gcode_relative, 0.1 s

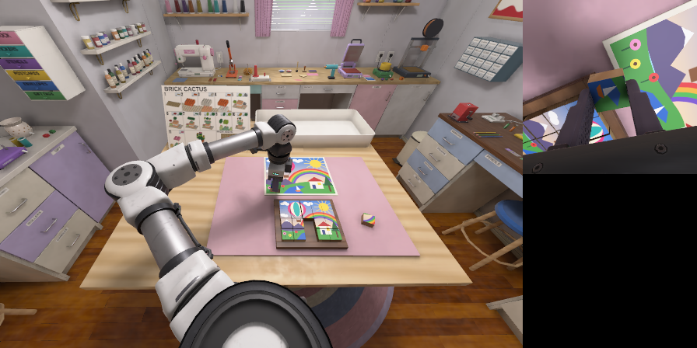R 685 -88 88, 0 0 -100, 97 -25 0, 35. Base. Camera 251 -5 577, 70 -5 -71, -7 -100 0

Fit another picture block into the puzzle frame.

G91 G1 X-22.1 Y-11.3 Z0.6 A-0.2 B-0.4 C1.4 S30.1
